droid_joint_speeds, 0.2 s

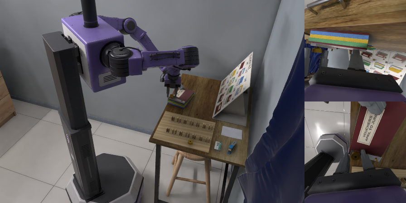R joints 91 22 55 92 -72 -65 -146, 468 -87 67, -1 0 -100, 80 -60 0, 36. L joints 82 0 23 53 79 -49 -128, 578 -41 56, 17 -86 -49, 98 19 1, 0. Torso joints 814. Base. Camera -339 -1093 992, 44 66 -61, 84 -54 1

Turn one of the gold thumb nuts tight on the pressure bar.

[0.07, -0.03, -0.09, 0.01, 0.04, 0.09, 1.01, 1.00, 0.00, 0.00, 0.00, 0.00, 0.00, 0.00, 0.00, 1.00, 0.001, 0.000, 0.000, 0.00]
